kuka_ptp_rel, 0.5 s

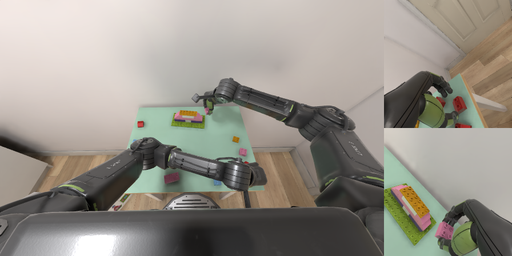R joints 69 34 -77 101 42 -73 56, 541 -94 867, 0 -2 -100, 98 20 -1, 26, tips 15 25 124, 23 65 125, 6 66 125, -10 42 56, -22 41 51. L joints 49 -8 -93 107 27 -74 25, 211 -225 803, 16 2 -99, -10 100 0, 37, tips 15 -21 125, 24 -73 125, 6 -73 125, -10 -40 66, -21 -39 59. Torso joints 389. Base. Head -1 55. Camera 94 -5 1347, 57 -1 -82, -2 -100 0

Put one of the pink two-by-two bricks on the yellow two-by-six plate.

R: PTP_REL {A1 1.17, A2 -22.31, A3 -2.02, A4 -17.48, A5 -8.70, A6 -12.79, A7 18.90}
R: GRIP(11.4)
L: PTP_REL {A1 0.00, A2 -0.36, A3 -0.04, A4 -0.28, A5 0.00, A6 -0.16, A7 0.03}
L: GRIP(37.6)
